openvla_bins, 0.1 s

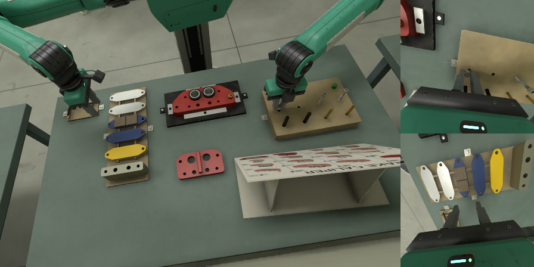R -344 -87 751, 11 45 89, 14 88 -46, 41. L 266 -96 775, 11 45 88, 98 -17 -4, 16. Base. Camera 1541, -11 -45 -89

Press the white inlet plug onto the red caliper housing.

128 128 128 128 128 128 95 112 125 126 128 128 128 14 128 128 128
